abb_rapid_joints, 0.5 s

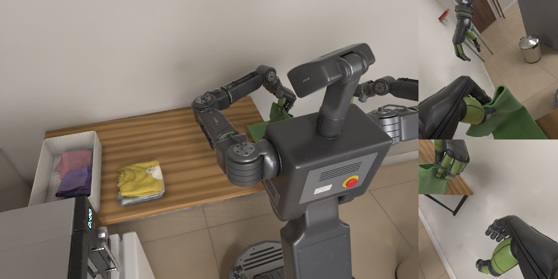R joints 58 99 -75 117 95 -22 -11, 418 -387 1000, 21 10 -97, 89 40 23, 53, tips 15 13 125, 21 81 125, 4 80 125, -12 81 122, -28 83 110. L joints 80 6 -82 80 93 -62 -24, 438 -138 1007, -1 4 -100, 7 100 4, 1, tips 14 -37 126, 19 -52 126, 4 -53 127, -13 -47 122, -28 -49 109. Torso joints 479. Base. Camera -444 442 1863, 68 -19 -71, -29 -95 -3
T_ROB_R: MoveAbsJ [57.6,98.6,-75.1,117.4,94.8,-22.5,-10.6], vmax, fine, tool0;
T_ROB_R: g_MoveTo 52.9;
T_ROB_R: Set_thumb [14.8,12.6,124.8];
T_ROB_R: Set_index [21.1,80.7,124.9];
T_ROB_R: Set_middle [3.7,80.3,125.0];
T_ROB_R: Set_ring [-12.4,80.8,121.5];
T_ROB_R: Set_little [-27.7,82.7,109.6];
T_ROB_L: MoveAbsJ [80.5,6.3,-82.4,80.1,93.3,-62.3,-23.8], vmax, fine, tool0;
T_ROB_L: g_MoveTo 1.1;
T_ROB_L: Set_thumb [14.2,-36.5,125.7];
T_ROB_L: Set_index [19.1,-52.2,126.0];
T_ROB_L: Set_middle [3.8,-53.1,126.9];
T_ROB_L: Set_ring [-12.7,-47.0,122.1];
T_ROB_L: Set_little [-27.9,-49.0,109.3];
Set_torso [478.9];
Set_base [0.0,0.0,0.0];

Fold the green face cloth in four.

T_ROB_R: MoveAbsJ [57.6,98.6,-75.1,117.4,94.9,-22.5,-10.6], vmax, fine, tool0;
T_ROB_R: g_MoveTo 52.7;
T_ROB_R: Set_thumb [14.9,12.6,124.5];
T_ROB_R: Set_middle [3.7,80.4,124.9];
T_ROB_R: Set_ring [-13.0,80.0,122.2];
T_ROB_R: Set_little [-27.6,82.9,109.6];
T_ROB_L: MoveAbsJ [76.2,14.5,-79.1,86.5,94.4,-58.3,-27.3], vmax, fine, tool0;
T_ROB_L: g_MoveTo 0.0;
T_ROB_L: Set_thumb [17.1,-62.9,115.1];
T_ROB_L: Set_index [19.4,-36.7,120.1];
T_ROB_L: Set_middle [4.5,-44.6,122.7];
T_ROB_L: Set_ring [-12.6,-46.8,122.0];
T_ROB_L: Set_little [-27.8,-49.6,109.2];
Set_base [-0.1,0.0,0.0];
